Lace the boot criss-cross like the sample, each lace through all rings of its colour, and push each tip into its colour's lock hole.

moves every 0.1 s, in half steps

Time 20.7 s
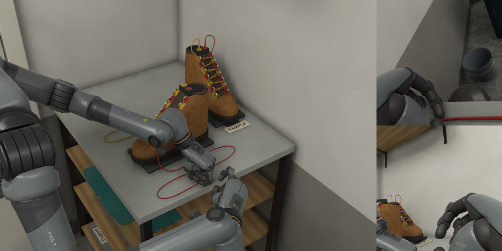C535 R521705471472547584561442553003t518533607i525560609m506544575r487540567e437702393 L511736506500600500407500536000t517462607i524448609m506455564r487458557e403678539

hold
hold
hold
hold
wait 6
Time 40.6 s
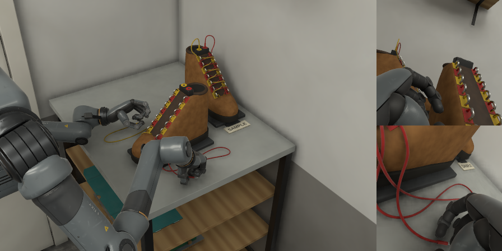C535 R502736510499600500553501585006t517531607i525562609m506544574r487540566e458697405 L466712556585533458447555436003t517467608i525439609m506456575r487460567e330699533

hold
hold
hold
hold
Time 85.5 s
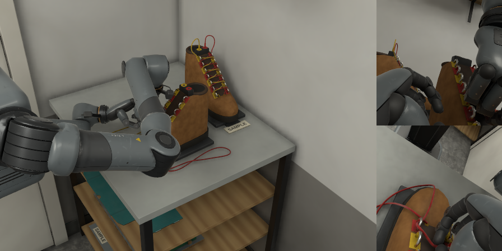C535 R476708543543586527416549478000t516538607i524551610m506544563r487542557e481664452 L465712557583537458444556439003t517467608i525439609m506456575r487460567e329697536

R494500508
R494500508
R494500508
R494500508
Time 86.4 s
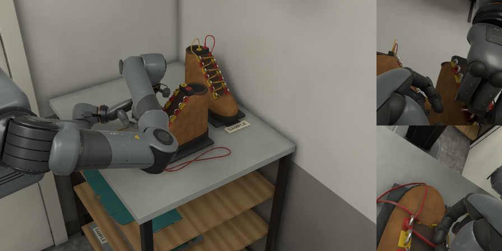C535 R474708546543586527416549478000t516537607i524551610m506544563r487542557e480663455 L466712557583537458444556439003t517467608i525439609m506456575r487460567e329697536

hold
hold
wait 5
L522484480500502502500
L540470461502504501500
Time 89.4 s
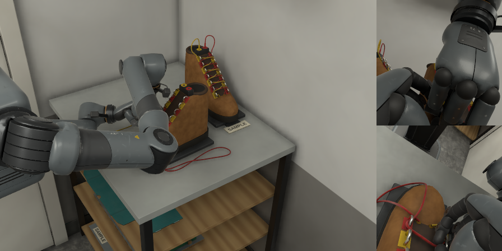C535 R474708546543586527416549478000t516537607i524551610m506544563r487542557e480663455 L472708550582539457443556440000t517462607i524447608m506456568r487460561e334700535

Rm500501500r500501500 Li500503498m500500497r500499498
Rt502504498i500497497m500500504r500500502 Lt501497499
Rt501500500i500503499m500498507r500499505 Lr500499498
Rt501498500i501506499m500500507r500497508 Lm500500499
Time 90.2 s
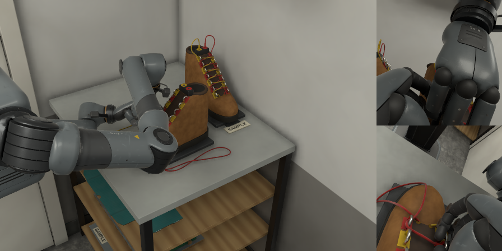C535 R474708546543586527416549478000t518536607i525558609m506544574r487540566e480663455 L472708550582539457443556440000t517461607i524447608m506455564r486457557e334700535

R498494492t499497500i500503500r500500501
R500488484t500497500i500502500 L498500500501498504500
R504484472503502503500i500501500 L498498500502492510500
R513484460512508514500 L498496499504482524500
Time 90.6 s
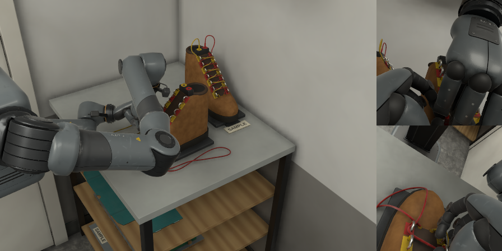C535 R474706543542586528415548479003t517533607i525561609m506544575r487540567e482664451 L472708550582542460442554439000t517461607i524447608m506455564r486457557e333700533

R521484452521512526500 L500494498508470539500
R532486447532518538500 L500494498511458555500t501496498m500500499r500500499
R538490445540524546500 L498494499511450563500t501495498i500505497e561528438
R540494445545526551500 L498492500512446567500t501495498
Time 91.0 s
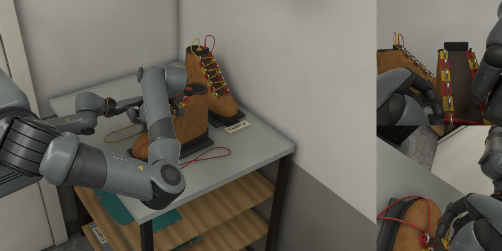C535 R480703532524587543404526500003t518533607i525561609m506544575r487540567e484672429 L471708551568572486445537425000t517461607i524448608m506455563r486457556e340706520

R541494447546524553500 L500492500512448565500t501495498i499505497e608508503
R540496451545524551500 L500494500511454561500t501497499e609488550
R535498457540522544500 L500496502509460553500t501499499i500503498m500501502r500500502e602476564
R525500467528516532500 L499496502507472535500m500501503r500501503e573478546
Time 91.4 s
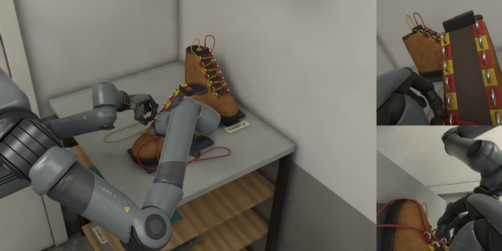C535 R487701522503573568403486520003t518533607i525561609m506544575r487540567e475683407 L470708552530595510462521410000t516460607i524448608m506455564r486457557e362704527

R516500480520510522500 L500498500505486519500
R506498490 Lt501499500m500500503r500501502
R500500498503502503500
hold
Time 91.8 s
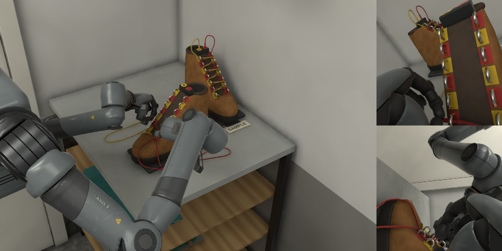C535 R489701519499567574406474523003t518533607i525560609m506544575r487540567e471686404 L469708552522597513466520408000t517460606i524448608m506456567r487459560e367703529

L500500502
hold
hold
R500498502495506505500 L497500503
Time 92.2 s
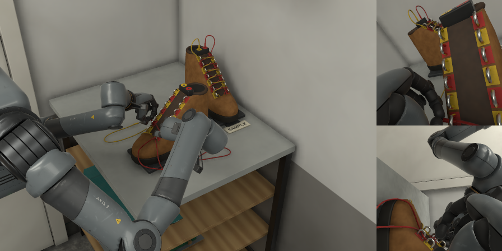C535 R489701519499567574406474523003t518533607i525560609m506544575r487540567e471686404 L469708552521597513466520408000t517460606i524448608m506456568r487459560e367703529

R500498502489514513500 L495500505498500500500
R501498504479524524500 L491500513e490498511
R503496505473534533500 L487500524498502500500
R505494505470542536500 L490504542500504508500
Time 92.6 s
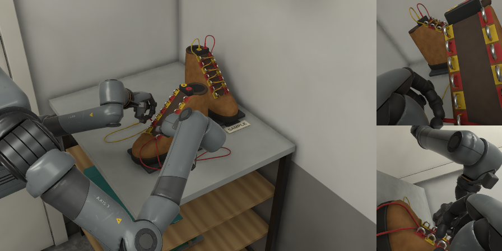C535 R490701520499577564417464543003t518533607i525560609m506544575r487540567e472685403 L467708555521597512465519408000t517460606i524448608m506456568r487459560e365703531

R505496505468544539500 L492510560503508520500
R506498507468546539500 L498518583499516531500
R508498506470548536500 L500526601493526537500
R508496506469548534500 L497532608483536531500
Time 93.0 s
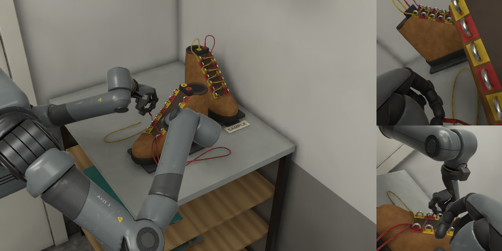C535 R491701520495589544450459576003t518533607i525560609m506544575r487540567e473683402 L466712572501600509451508413000t517460606i524448608m506456568r487459560e368698540

R506496507471550532500 L494536609475544523500
R506498507472552529500e499502502 L487540606476550510500
R508500506475554525500e494508508 L481542601481550498500
R504502507478558520500e490514511 L478544588493542489500
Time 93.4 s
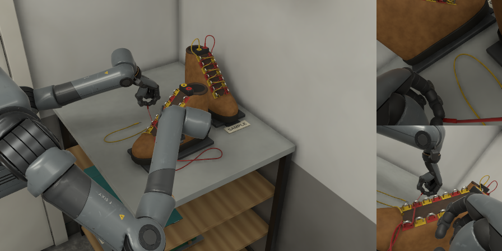C535 R493700521488595528493471595003t518533607i525560609m506544575r487540567e473683402 L463721595491599493424489436000t517460606i524448608m506456568r487459560e366691551

R504504509481560513500e485522516 L480546569504532485500
R501506512487560505500 L486544526509522485500
R499506513495562497500 L498538484510512489500
R498504509504558491500 L505534462
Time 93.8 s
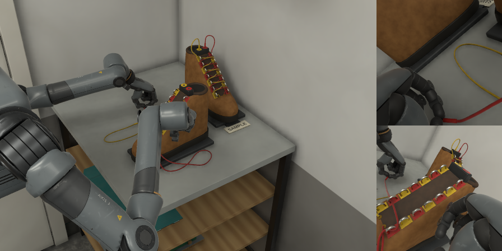C535 R493702524495597523538481590003t518533607i525560609m506544575r487540567e468690406 L461730602499600499413499451000t517460607i524448608m506456568r487459560e359692552

R496506507513554485500 L508528457
R495508505524546482500 L507520469m500500499
R495508503535538481500 L503514485t501500501i500502499
R496510501546528487500 L501508494t501500500i500501499m500500499
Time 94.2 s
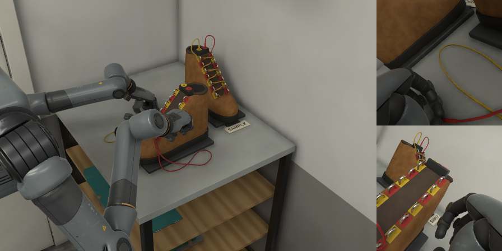C535 R493702525516591538563461567003t518533607i525560609m506544575r487540567e452700407 L462735596500600500413500451000t517460607i524448608m506456567r487459560e359694548

R495514497554518493500 Lt500501500i500499500m500500501
R496516493558506502500 L501498498i500498500m500500501
R498516492561494512500 L501496496t499502500i500498500
R502518491559484523500 L499494488t500504500i501496500m500500501r500500501
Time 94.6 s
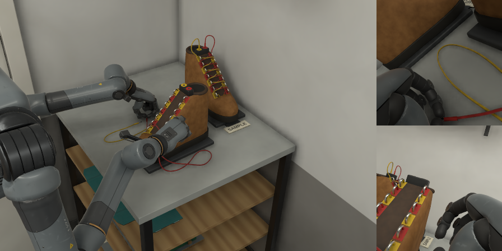C535 R492704526519571567567441544003t518533607i525560609m506544575r487540567e429706403 L462735595500600500413500451000t517461607i525447608m506456568r487459560e359695548

R504518491555480530500 L497494480t501508500i501492500m500500504r500501504
R505516495549478531500 L498496474m500501505r500501505
R504514501542476529500 L497498472t500504501m500500505r500501505
R500514510528482522500 L499498480m500500503r500500503
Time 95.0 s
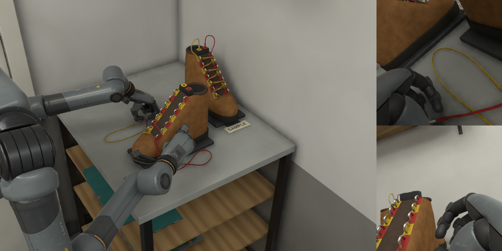C535 R491706526493541591575441532003t518533607i525560609m506544575r487540567e431705399 L462734590500600500413500451004t517469607i525439608m506456572r487460564e357696546

R500514516514490513500 L500498492
R498510517505496505500 Lm500500501
R498506511
hold
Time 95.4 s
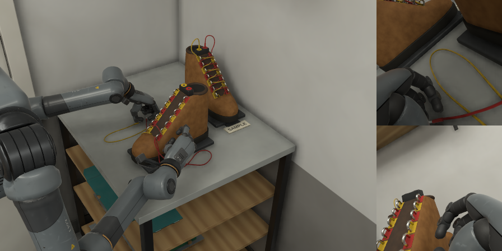C535 R491708529484531594577445532003t518533607i525560609m506544575r487540567e433705402 L462734589500600500413500451006t517469608i525438608m506456574r487460566e356696545

R500500500
hold
hold
hold
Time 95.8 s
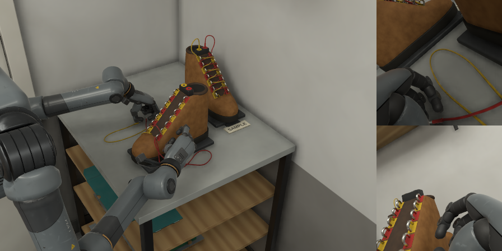C535 R491709529484531594577445532003t518533607i525560609m506544575r487540567e433705402 L461734589500600500413500451006t517469608i525438608m506456575r487460566e356696545

hold
hold
hold
hold
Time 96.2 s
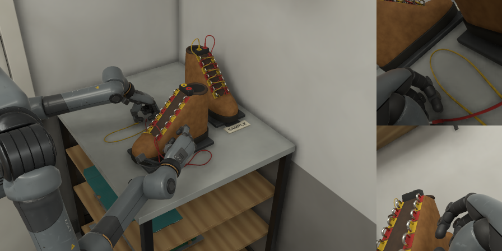C535 R491709529484531594577445532003t518533607i525560609m506544575r487540567e433705402 L461734589500600500413500451006t517469608i525438608m506456575r487460566e356696545

hold
hold
hold
hold
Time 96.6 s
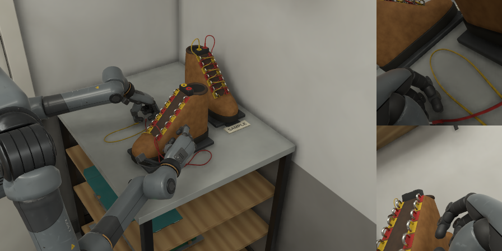C535 R491709529484531594577445532003t518533607i525560609m506544575r487540567e433705402 L461734589500600500413500451006t517469608i525438608m506456575r487460566e356696545

hold
hold
hold
hold
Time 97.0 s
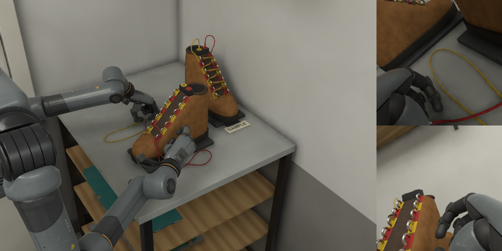C535 R491709529484531594577445532003t518533607i525560609m506544575r487540567e433705402 L461734589500600500413500451006t517469608i525438608m506456575r487460566e356696545

hold
hold
hold
hold
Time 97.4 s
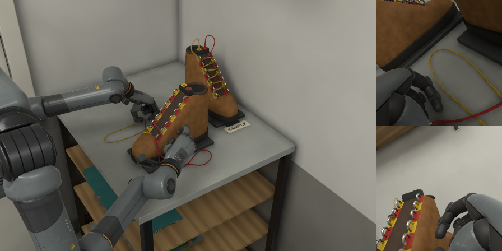C535 R491709529484531594577445532003t518533607i525560609m506544575r487540567e433705402 L461734589500600500413500451006t517469608i525438608m506456575r487460566e356696545

hold
hold
hold
hold
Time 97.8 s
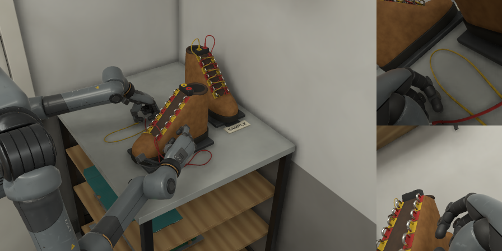C535 R491709529484531594577445532003t518533607i525560609m506544575r487540567e433705402 L461734589500600500413500451006t517469608i525438608m506456575r487460566e356696545

hold
hold
hold
hold
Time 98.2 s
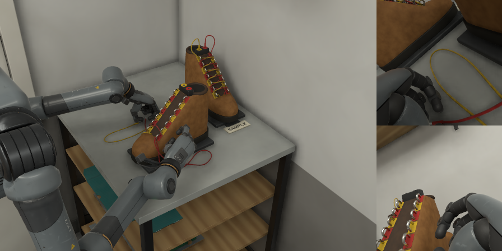C535 R491709529484531594577445532003t518533607i525560609m506544575r487540567e433705402 L461734589500600500413500451006t517469608i525438608m506456575r487460566e356696545

hold
hold
hold
hold
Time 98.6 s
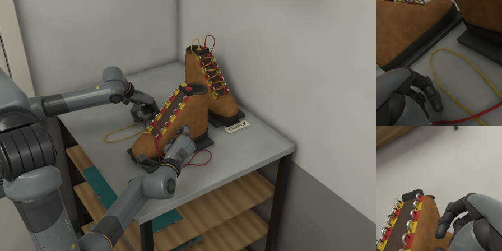C535 R491709529484531594577445532003t518533607i525560609m506544575r487540567e433705402 L461734589500600500413500451006t517469608i525438608m506456575r487460566e356696545

hold
hold
hold
hold
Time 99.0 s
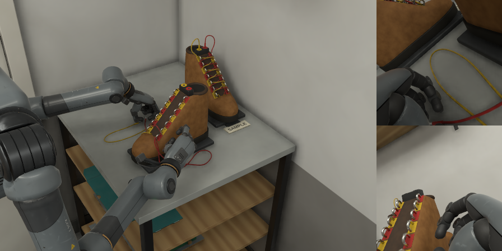C535 R491709529484531594577445532003t518533607i525560609m506544575r487540567e433705402 L461734589500600500413500451006t517469608i525438608m506456575r487460566e356696545

hold
hold
L498500500500494500500
L499500502502486500500
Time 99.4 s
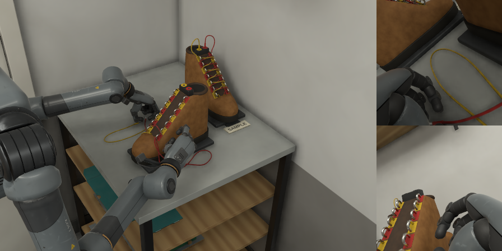C535 R491709529484531594577445532003t518533607i525560609m506544575r487540567e433705402 L461734589500600500414500449006t517469608i525438608m506456575r487460566e357697545

L499504502502488500500
L499508502
L500508500
L500504500
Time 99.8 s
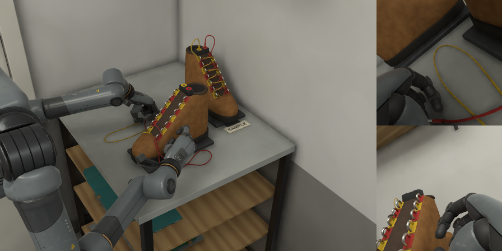C535 R491709529484531594577445532003t518533607i525560609m506544575r487540567e433705402 L461735589500600500417500445006t517469608i525438608m506456575r487460566e357697544

L500502500
hold
hold
hold
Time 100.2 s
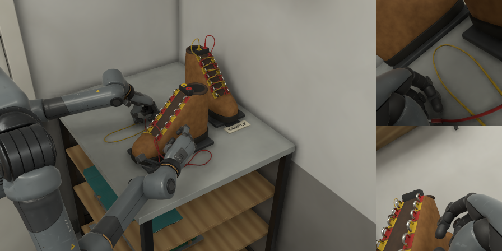C535 R491709529484531594577445532003t518533607i525560609m506544575r487540567e433705402 L461735589500600501417500445005t517469608i525438608m506456575r487460566e357697544

hold
Lt501501500
L500500498t501500500
L500502498498498500500t500495500i499504501
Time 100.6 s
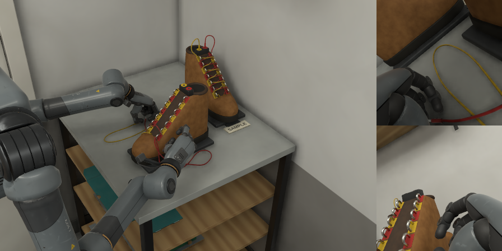C535 R491709529484531594577445532003t518533607i525560609m506544575r487540567e433705402 L461735589500600501417500445006t518470608i525438608m506456575r487460566e357697544

hold
L500500500500500500500i500505500
Lt500497500i499506500
Li499505500
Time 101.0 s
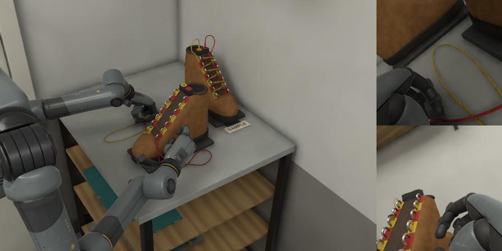C535 R491709529484531594577445532003t518533607i525560609m506544575r487540567e433705402 L461735589500600500417500444000t517464608i525444609m506456575r487460566e357698544

Lt500497500i499505500
Lt500496500
L500502500t500500499i500501499
Lt501499498i500504497m500500499
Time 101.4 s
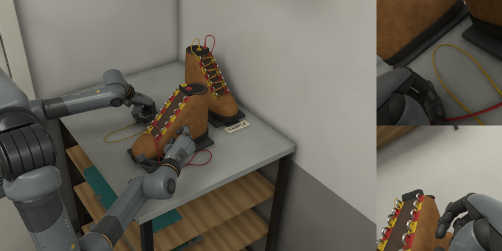C535 R491709529484531594577445532003t518533607i525560609m506544575r487540567e433705402 L461735589500600500417500444000t517462608i524447610m506456575r487460566e357698544

L500502500t501494497i499508495m500500497r500500497
L500502500t501493497i499508495
L500502500m500500497r500500497
Lm500500497r500500497
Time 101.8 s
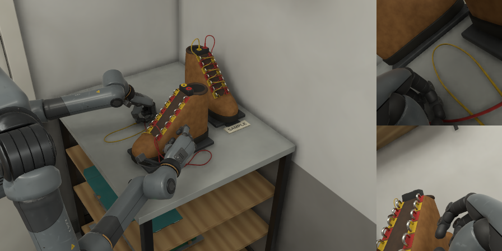C535 R491709529484531594577445532003t518533607i525560609m506544575r487540567e433705402 L461736589500600500417500444000t516462607i524450608m506456572r487460563e357698544

L500504500m500500497r500500497
Lm500500497r500500497
Lm500500497r500500497
L498502500m500500497
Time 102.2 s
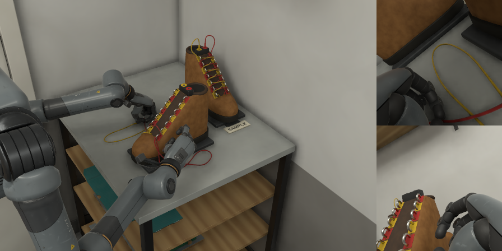C535 R491708529484531594577445532003t518533607i525560609m506544575r487540567e433705402 L461736589500600500417500444000t516462607i524450608m506456568r487460560e357698544

Lm500500497r500499498
Lm500500497
Lm500499498r500499499
Lr500499499
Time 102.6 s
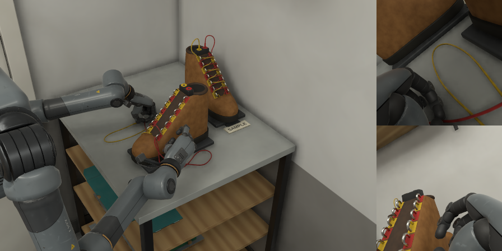C535 R491709529484531594577445532003t518533607i525560609m506544575r487540567e433705402 L461736589500600500417500444000t516462607i524450608m506456564r487459557e357698544

Lr500499499
L500500500t502495498i500505497r500499500
Lt501500499i500498499m500501505r500501504
Lt501506501i501491501m500502508r500502508
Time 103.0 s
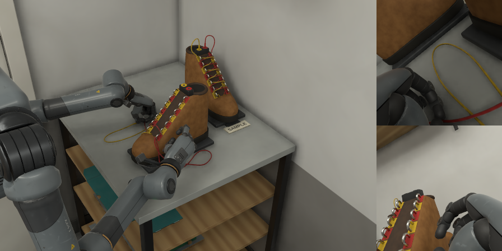C535 R491709529484531594577445532003t518533607i525560609m506544575r487540567e433705402 L461736589500600500417500444000t516462607i524449608m506455565r487458558e357698544

Lt501508501i501488501m500500506r500500507
Lt501508502m500499506r500500506
Lt500505500m500500504r500501503
Lt500503500i500497500
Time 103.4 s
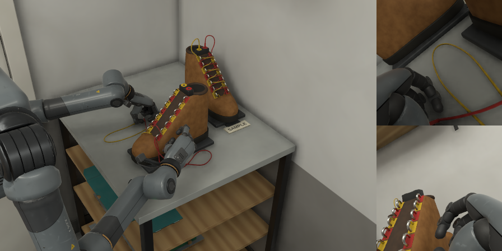C535 R491709529484531594577445532003t518533607i525560609m506544575r487540567e433705402 L461736589500600500417500444006t518469608i525438609m506456574r487459566e357698544

Lt500502500i500499500
Lt500500501m500500501
L500498500t500499500
L500496500
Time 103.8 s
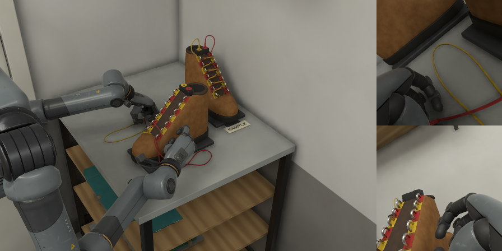C535 R491709529484531594577445532003t518533607i525560609m506544575r487540567e433705402 L461736589500600500417500444007t517470608i525437609m506457575r487460567e357698544

Li500501500
hold
hold
hold
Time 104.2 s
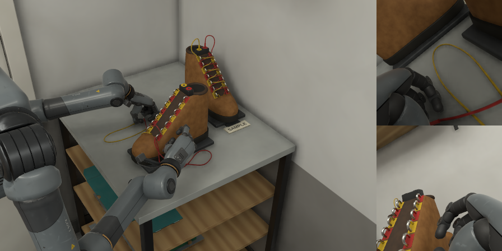C535 R491709529484531594577445532003t518533607i525560609m506544575r487540567e433705402 L461735589500600500417500444006t517470608i525438609m506456575r487460567e357698544

L500500500500494500500
L499500502500480500500
L497498503500468500500
L497498503500464500500
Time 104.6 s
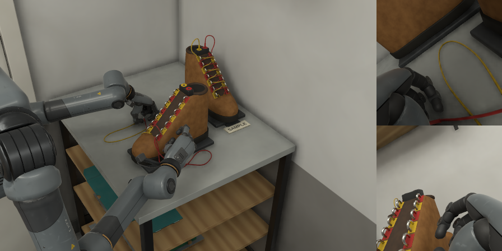C535 R491709529484531594577445532003t518533607i525560609m506544575r487540567e433705402 L461735590500600500425500433006t517470608i525438609m506456575r487460567e359699541

L497500503500470500500
hold
L500500500502496500500
L500498500
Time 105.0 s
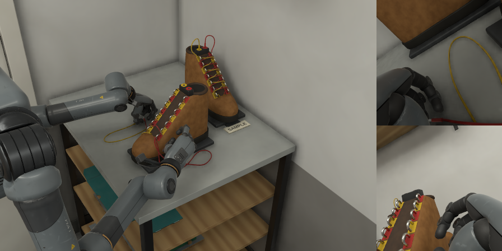C535 R491709529484531594577445532003t518533607i525560609m506544575r487540567e433705402 L460735590500600500435500424006t517470608i525438609m506456575r487460567e360700539

hold
hold
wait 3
L500502500
hold
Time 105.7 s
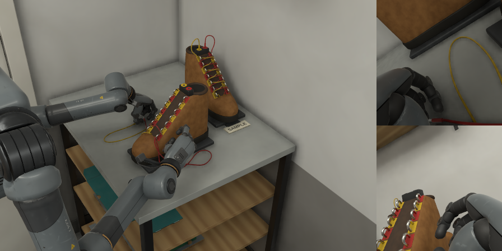C535 R491709529484531594577445532003t518533607i525560609m506544575r487540567e433705402 L460735590501600500435501424006t517470608i525438609m506456575r487460567e360700539

L500502498
L500502498
hold
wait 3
L500502500
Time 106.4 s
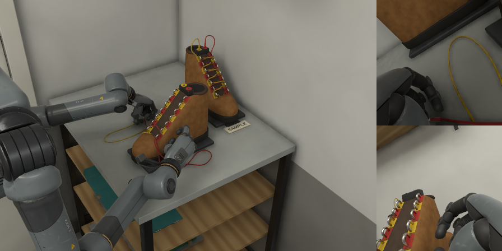C535 R491709529484531594577445532003t518533607i525560609m506544575r487540567e433705402 L460736590501600500435500424006t517470608i525438609m506456575r487460567e360700538

hold
L500502500
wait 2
L500502502
L501500504499498502500
